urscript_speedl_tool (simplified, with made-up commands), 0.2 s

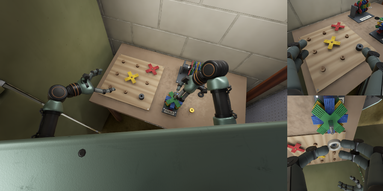R 175 620 296, -39 92 2, -31 -10 -95, 19, tips 0 -20 130, 12 17 131, -12 14 130. L -201 611 366, 67 47 58, 61 9 -78, 113, tips 0 66 146, 12 -65 147, -12 -64 146. Base. Head -4 66. Camera 809, 0 91 41, 100 0 0

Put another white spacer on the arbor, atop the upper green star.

right: speedl(in_tool([0.009, -0.002, -0.003, 0.00, 0.00, 0.00]), a=5)
right: rq_move(248)
right: set_thumb([0.000, 0.000, 0.000])
right: set_index([0.000, 0.000, 0.000])
right: set_middle([0.000, 0.000, 0.000])
left: speedl(in_tool([0.006, 0.006, 0.005, 0.00, 0.00, 0.00]), a=5)
left: rq_move(26)
left: set_thumb([0.000, 0.000, 0.000])
left: set_index([0.000, 0.000, 0.000])
left: set_middle([0.000, 0.000, 0.000])
set_base([0.000, -0.007, -0.01])
set_head([0.00, 0.00])
